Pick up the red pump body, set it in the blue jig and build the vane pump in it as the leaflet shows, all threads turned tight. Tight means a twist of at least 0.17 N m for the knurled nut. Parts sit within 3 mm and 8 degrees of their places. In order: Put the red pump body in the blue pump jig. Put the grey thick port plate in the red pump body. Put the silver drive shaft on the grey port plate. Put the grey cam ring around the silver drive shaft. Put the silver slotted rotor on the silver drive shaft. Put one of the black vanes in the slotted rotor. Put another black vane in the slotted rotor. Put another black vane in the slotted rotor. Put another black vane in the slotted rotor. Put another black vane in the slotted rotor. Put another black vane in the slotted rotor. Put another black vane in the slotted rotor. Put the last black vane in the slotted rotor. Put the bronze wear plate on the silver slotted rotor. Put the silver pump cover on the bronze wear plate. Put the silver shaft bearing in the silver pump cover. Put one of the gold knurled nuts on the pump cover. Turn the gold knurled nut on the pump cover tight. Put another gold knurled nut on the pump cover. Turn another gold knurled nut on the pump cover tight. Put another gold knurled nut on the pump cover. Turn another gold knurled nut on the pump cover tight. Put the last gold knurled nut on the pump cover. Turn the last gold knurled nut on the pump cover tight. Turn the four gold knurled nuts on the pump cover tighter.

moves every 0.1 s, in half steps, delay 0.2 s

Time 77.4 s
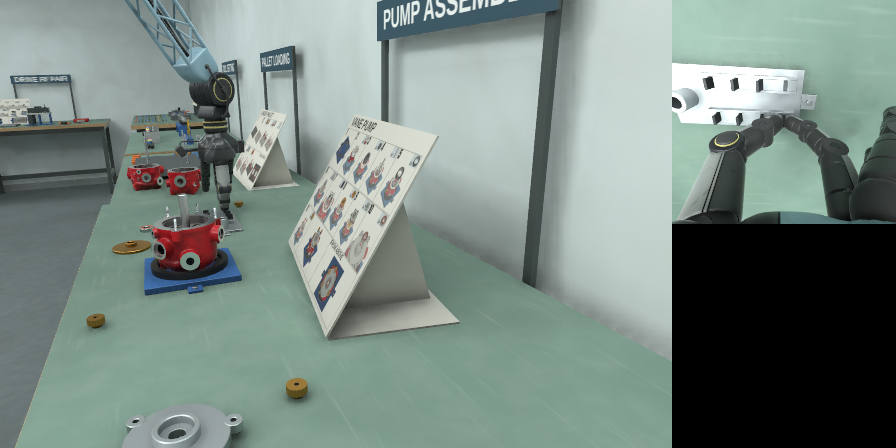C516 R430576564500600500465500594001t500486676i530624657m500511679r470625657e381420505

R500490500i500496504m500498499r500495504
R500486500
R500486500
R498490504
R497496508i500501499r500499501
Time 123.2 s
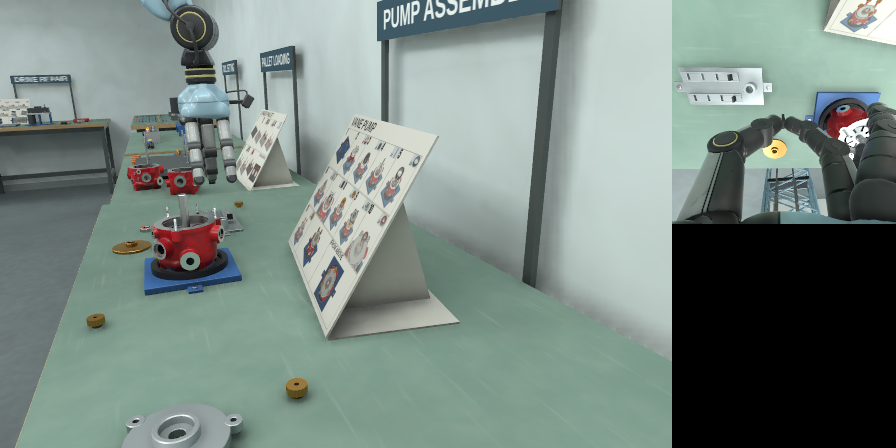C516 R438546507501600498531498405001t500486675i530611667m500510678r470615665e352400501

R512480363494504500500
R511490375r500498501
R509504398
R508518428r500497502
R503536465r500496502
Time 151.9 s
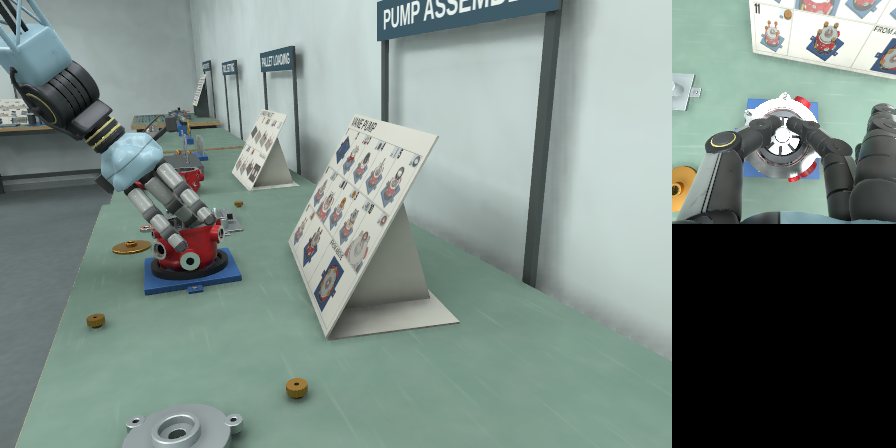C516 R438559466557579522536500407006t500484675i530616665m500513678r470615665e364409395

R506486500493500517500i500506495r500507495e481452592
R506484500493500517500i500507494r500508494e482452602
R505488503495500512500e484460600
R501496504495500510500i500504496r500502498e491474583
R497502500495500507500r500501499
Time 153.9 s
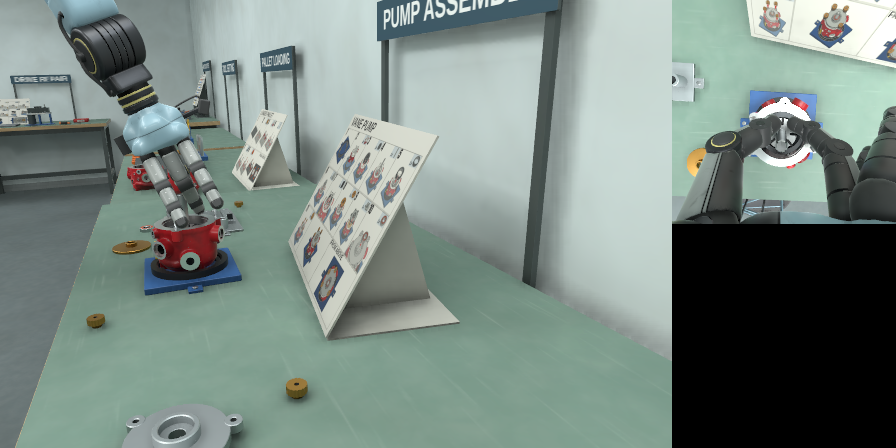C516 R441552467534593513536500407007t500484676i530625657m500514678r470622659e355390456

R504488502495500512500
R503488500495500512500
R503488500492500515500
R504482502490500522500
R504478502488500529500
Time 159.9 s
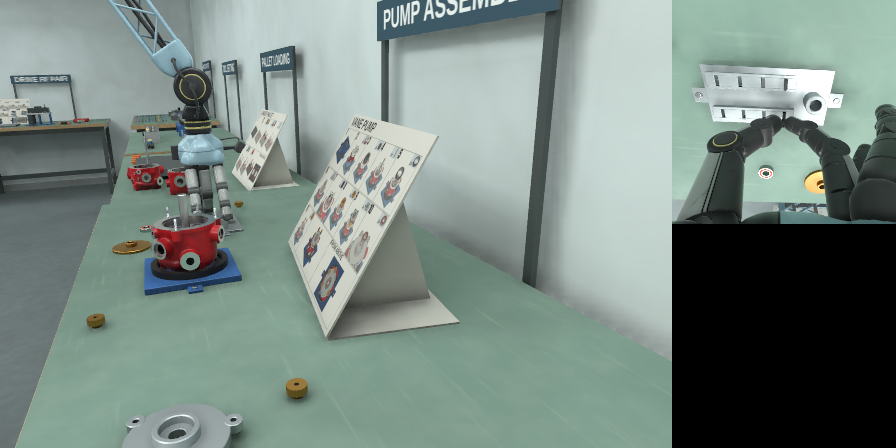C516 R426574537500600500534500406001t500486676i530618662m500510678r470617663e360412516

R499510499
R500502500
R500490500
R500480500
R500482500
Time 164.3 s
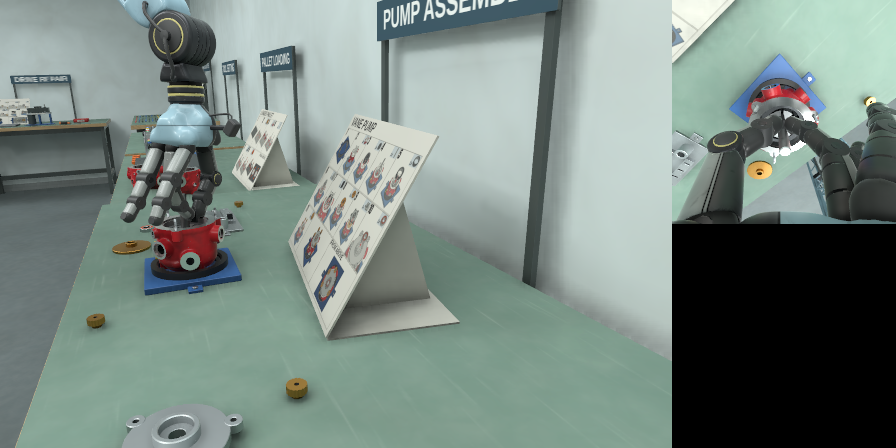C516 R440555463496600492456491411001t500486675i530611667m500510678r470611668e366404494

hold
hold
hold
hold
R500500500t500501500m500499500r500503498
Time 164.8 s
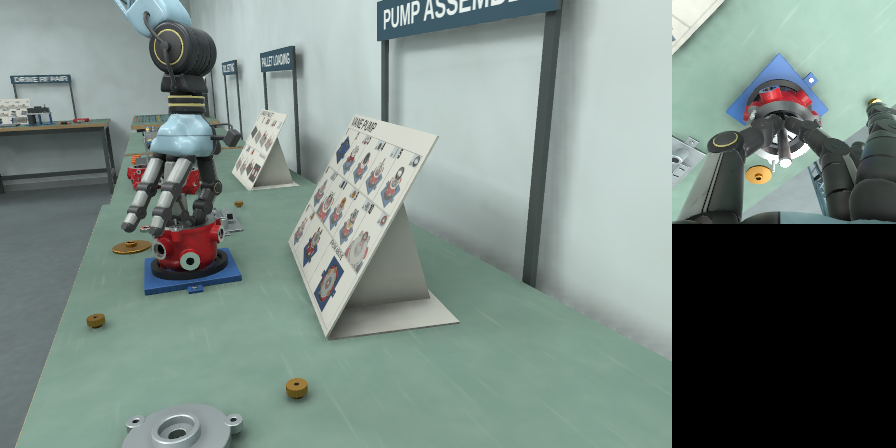C516 R440559463496600492456491411001t500486675i530611667m500510678r470611668e368405495

Rt500499500m500499500r500501500
Rm500501500
Rt500499500
Rt500499500m500502500r500498501
Rt500498500r500497502
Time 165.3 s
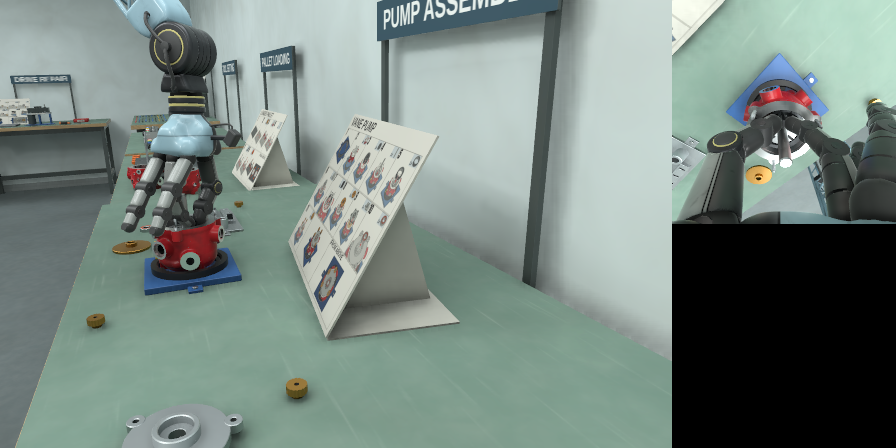C516 R440559463496600492456491411002t500485676i530611667m500511678r470611668e368405495

Rt500497500m500503500r500497502
Rt500498500i500506496m500504500r500506496
Ri500509493r500512491
Rt500499500i500510492r500512491
Ri500508494r500509493
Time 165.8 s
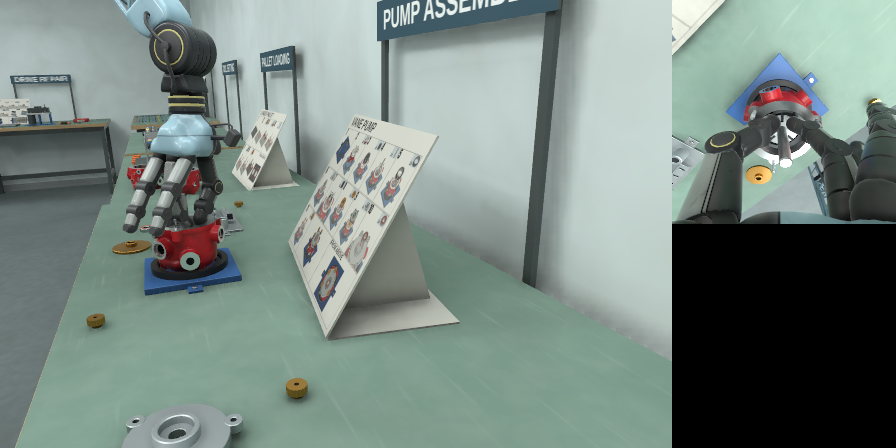C516 R440559463496600492456491411008t500483676i530612667m500514678r470610669e368405495

hold
hold
R500472500m500501500r500502498
R500444500
R500420503
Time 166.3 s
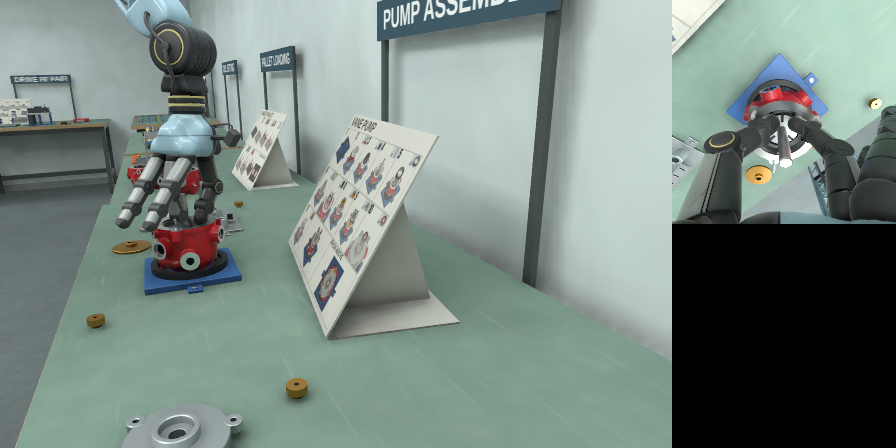C516 R440559463496600492456491411010t500482676i530624658m500515678r470621660e368405495

R499420514500498500500i500501499r500504496
R500446551501492501500
R495478590501484501500r500505496
R494508626503470503500
R495520641504460502500
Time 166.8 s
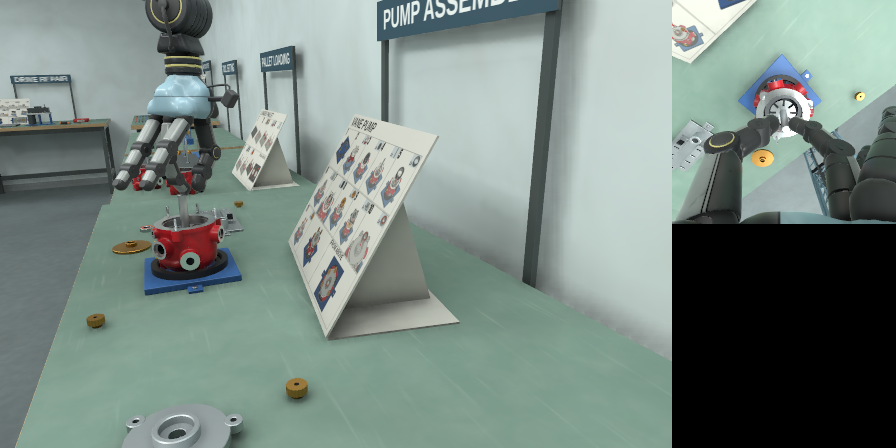C516 R440542467497600492458492410011t500482676i530624657m500516678r470621660e357398492

R493530646507454502500r500501499
R493536646508454500500
R493542646507454499500
R493548643507454499500
R494558640507454499500
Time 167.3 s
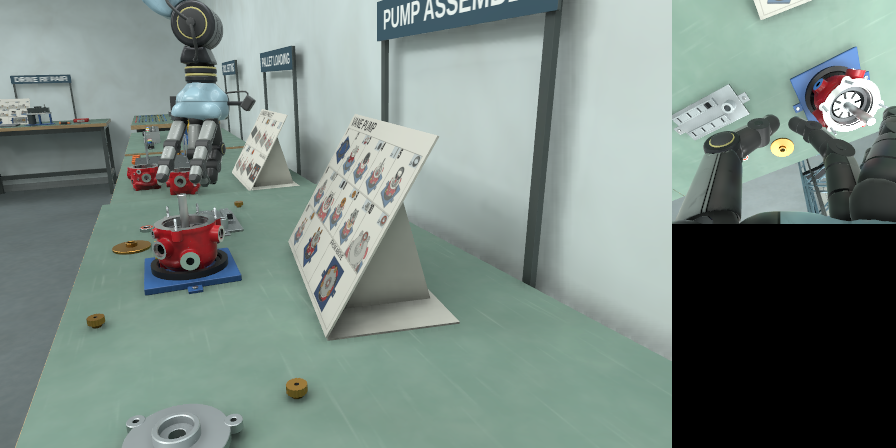C516 R439547501498600495490494401011t500482676i530625657m500516678r470625657e355401501

R494568631507456499500
R495580612506462497500
R496588589506472497500
R498580552504484499500
R500560518
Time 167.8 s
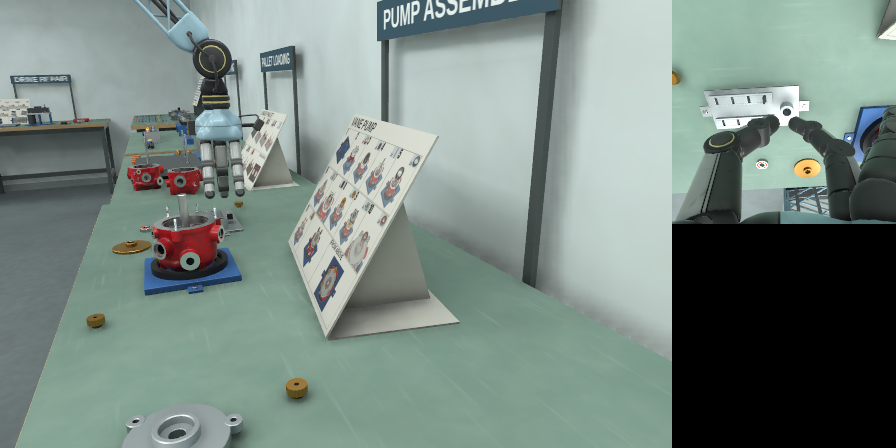C516 R438563534499600498528498404011t500482676i530625657m500516678r470625657e360411514

R500536500
R500520497
hold
R501502499
hold
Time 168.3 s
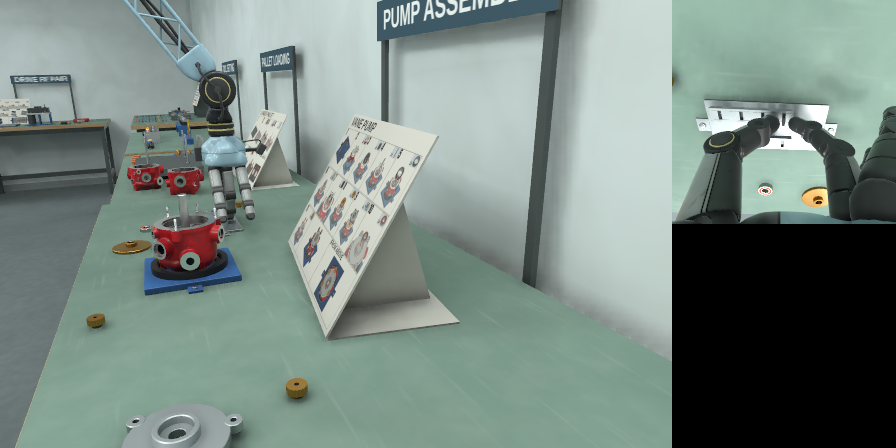C516 R438576541500600499535500406011t500482676i530625657m500516678r470625657e366419519

hold
hold
R500500500500498500500t500503500m500496500
Rt500505500m500495500
Rm500495500
R499500499500502500500t500505500m500495500
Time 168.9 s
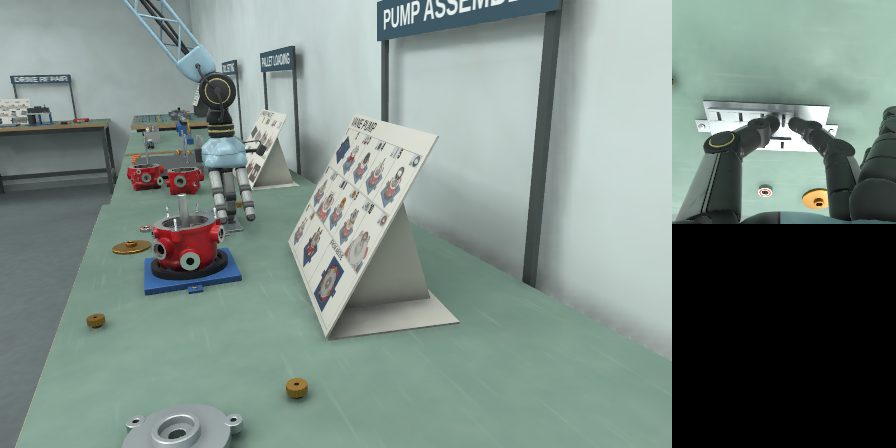C516 R438577541500600500535500406010t500482676i530625657m500516678r470625657e367419519

Rt500505500m500495500
Rt500501500m500498499
Ri500497502m500498498r500497502
Rt500500499i500496504r500496503
R500496500i500495504r500495504
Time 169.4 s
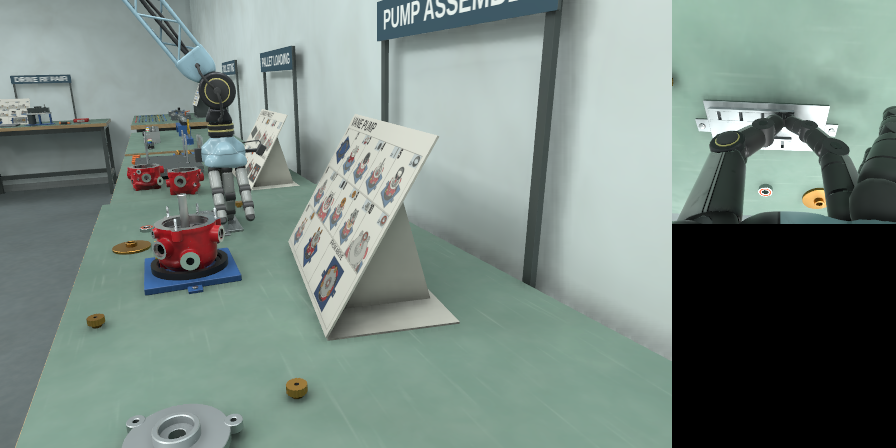C516 R438577541500600500534500406001t500487676i530625657m500511679r470625657e367419519

R500492500
R500486500i500499501m500498500
R500486500
R498490504r500499501
R497498508
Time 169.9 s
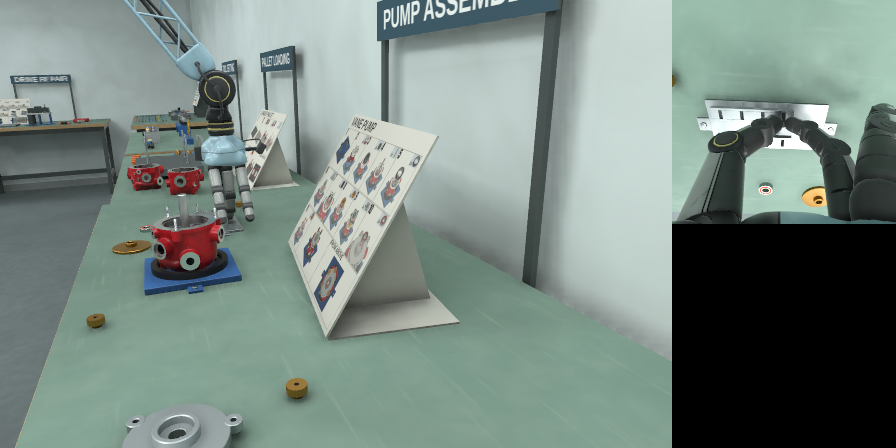C516 R438575541500600500535500406002t500486676i530616665m500511678r470619661e366418519

R497506508t500502499r500499501
R498512504
R500510500
R501502499t500501500
R500488500
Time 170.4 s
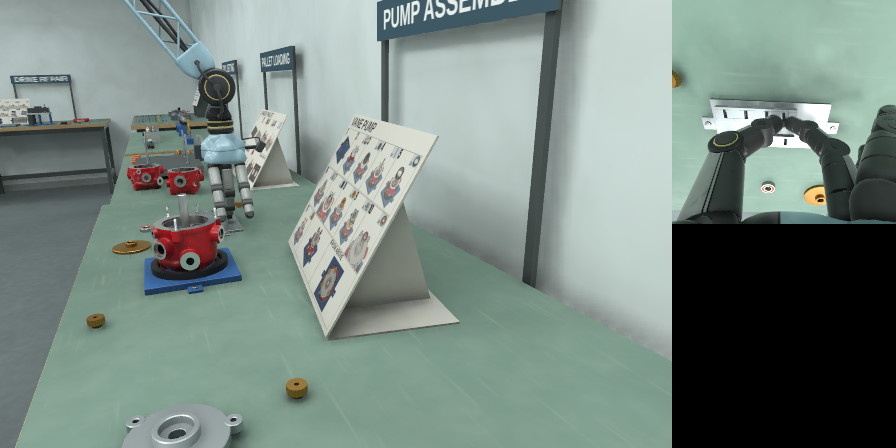C516 R437575542500600500535500406001t500487675i530621660m500511678r470618662e365418519

R500480500
R499482499
hold
hold
hold
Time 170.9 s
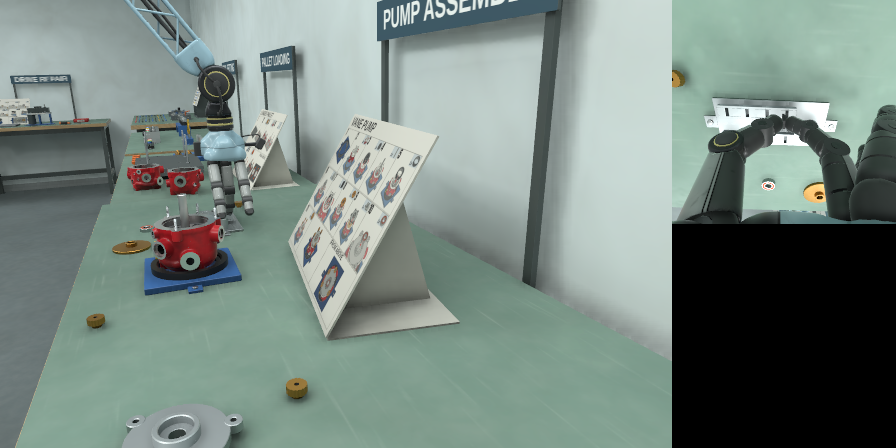C516 R437573542500600500534500406002t500486676i530621660m500511678r470618662e364417519

R500480494500502500500t500502499i500499501m500496498r500498501
R501456486500508500500t500503499i500498502m500495498r500496503
R501430459500524500500i500497502r500495504
R500418428499542501500i500497502r500496503
R501416402500562503500i500498502r500496503
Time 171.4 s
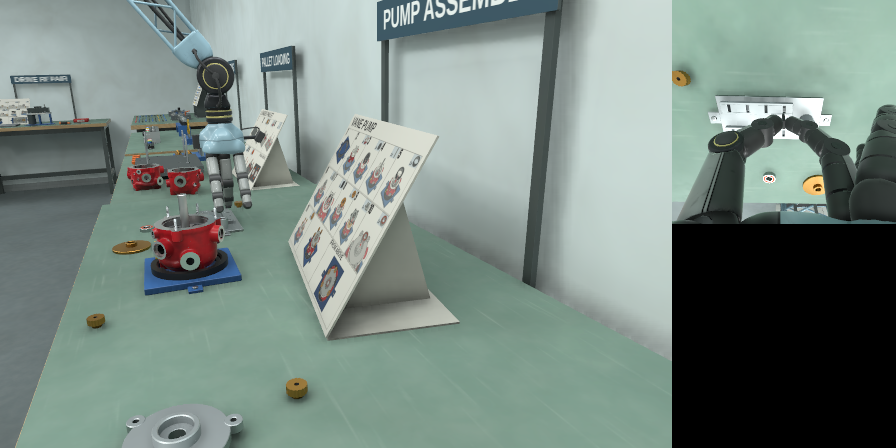C516 R437567541500600500531500405001t500487676i530620662m500511678r470616664e363414517

R501422387500572503500i500495504
R501432375497578503500
R502440370496578504500i500498501
R502448367496578504500
R502456364497578503500i500499500r500499500
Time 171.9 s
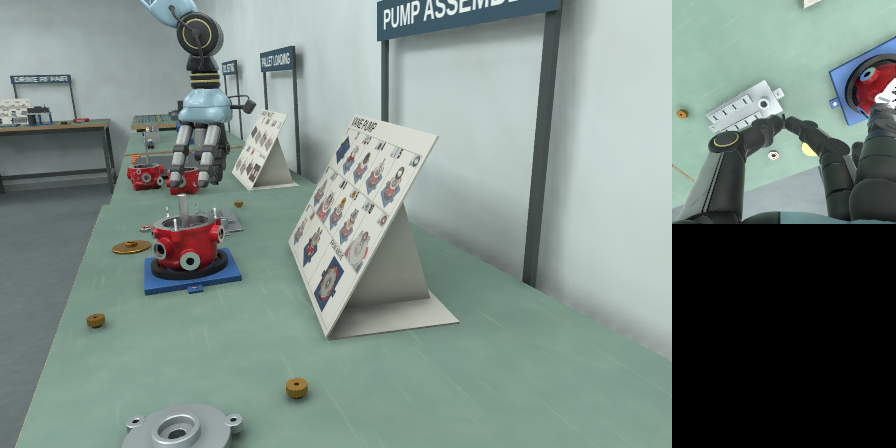C516 R437548514499600500474499403000t500487676i530614666m500511678r470611668e353403506

R502462361496578504500i500497502
R504470360494578503500
R505482361494574503500
R502496367494568503500
R500520392496548501500
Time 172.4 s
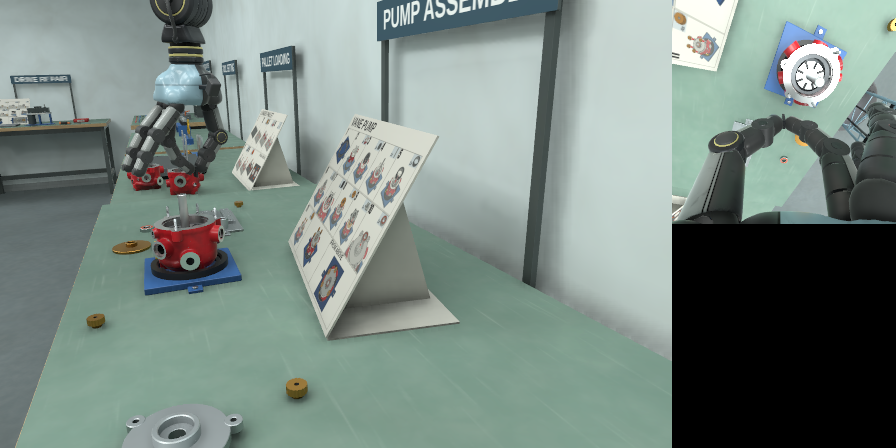C516 R437538480496600499419496442000t500487676i530611667m500511678r470610668e350397498

R501542426496526501500
R499556463
R502556487
R499542499
R500524500
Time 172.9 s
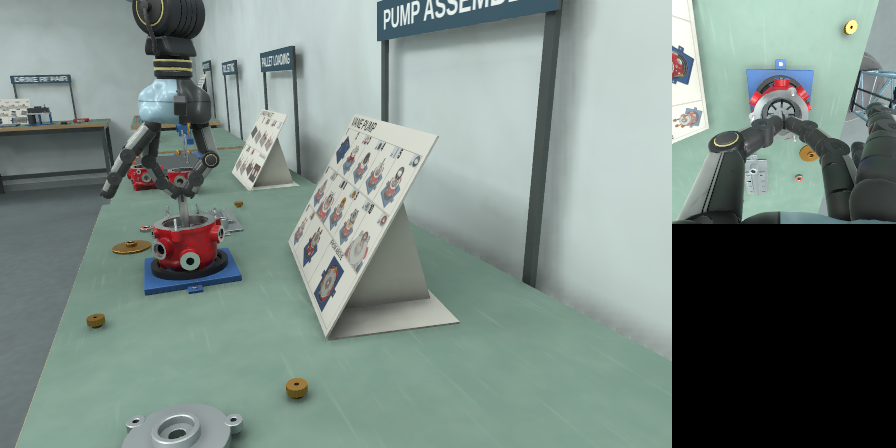C516 R437546460494600498405494468000t500487676i530611668m500511678r470610668e359401497

hold
hold
hold
hold
R500500500
hold
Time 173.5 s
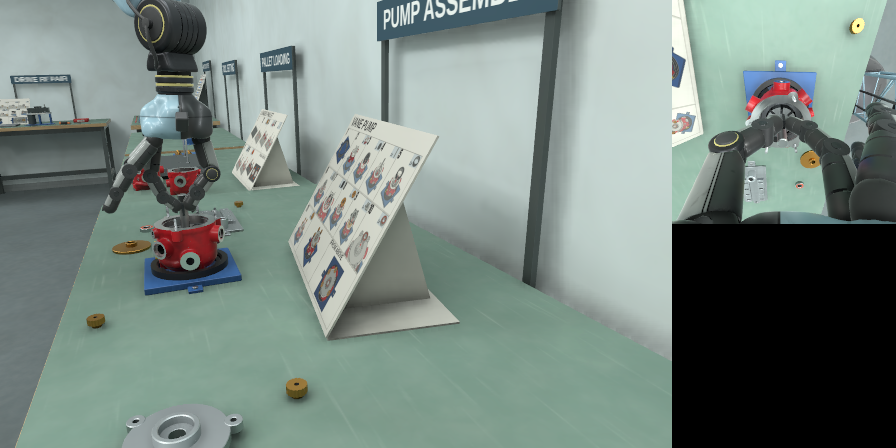C516 R437550460495600498406494468000t500487676i530611668m500511678r470610668e363404498

hold
R500510500
R501520501500502500500
R501528501
R500530500
R499530499
R500524500
R501514501
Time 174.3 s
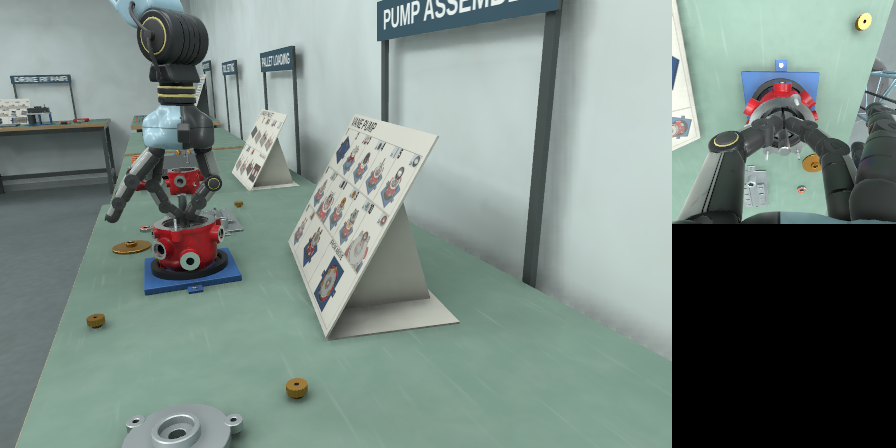C516 R437555460494600498405494468000t500487676i530611668m500511678r470610668e366406499

hold
R499500499
hold
hold
Rt500501499m500498499
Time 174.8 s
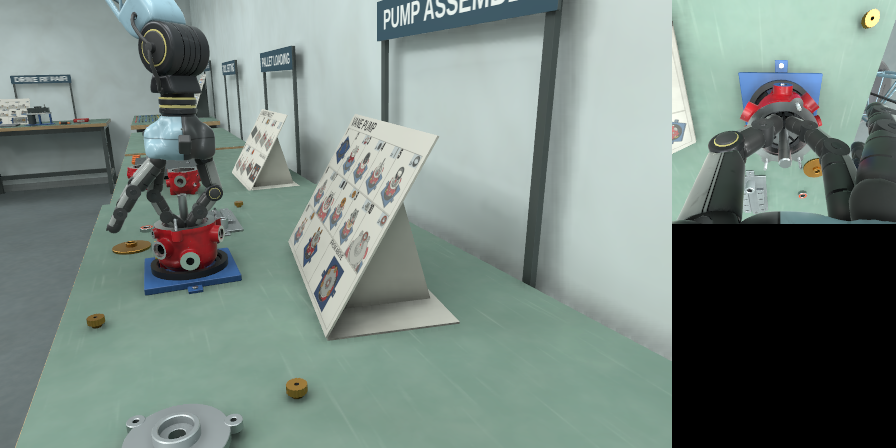C516 R437559460495600498405494468000t500487676i530611668m500511678r470610668e369408499

Rt500501500m500499500
Rt500499500m500501500
Rt500499500m500501500
Rt500498500m500501500
Rt500498500m500501500
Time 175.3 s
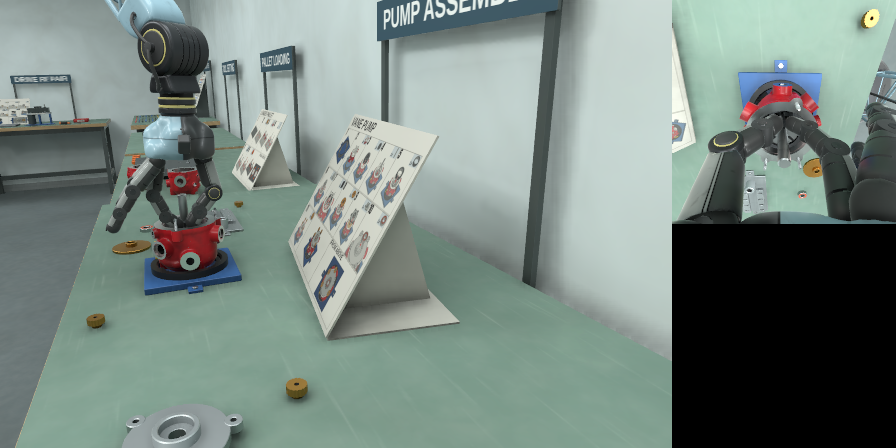C516 R437559460495600498405494468002t500486676i530611668m500511678r470610668e368408499

Rt500496500m500503500
Rt500497500i500505497m500504500r500505497
Ri500509493r500509494
Ri500509493r500510493
hold
